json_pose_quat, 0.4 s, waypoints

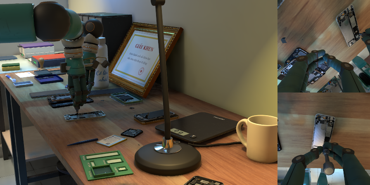R 521 -83 60, 0 0 -100, 10 -100 0, 3, tips 0 -9 145, 12 9 146, -12 13 145. L 580 46 55, -29 -12 -95, -70 -65 29, 0, tips 0 6 145, 12 -4 146, -12 -3 146. Base. Camera 172 -1256 391, 43 87 -25, 90 -45 -2
{"right": {"position": [0.521, -0.083, 0.060], "rotation": [0.002, 0.999, 0.048, 0.000], "gripper": 0.003, "thumb": [0.000, -0.009, 0.145], "index": [0.012, 0.009, 0.146], "middle": [-0.012, 0.013, 0.145]}, "left": {"position": [0.580, 0.046, 0.055], "rotation": [0.112, 0.903, -0.400, -0.109], "gripper": 0.000, "thumb": [0.000, 0.006, 0.145], "index": [0.012, -0.004, 0.146], "middle": [-0.012, -0.003, 0.146]}, "base": [0.000, 0.000, 0.000]}

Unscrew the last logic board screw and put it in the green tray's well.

{"right": {"position": [0.518, -0.081, 0.058], "rotation": [0.002, 0.934, 0.357, 0.002], "gripper": 0.000, "thumb": [0.000, 0.011, 0.134], "index": [0.012, -0.002, 0.142], "middle": [-0.012, -0.009, 0.135]}, "left": {"thumb": [0.000, 0.004, 0.144], "index": [0.012, -0.002, 0.145], "middle": [-0.012, -0.002, 0.146]}}
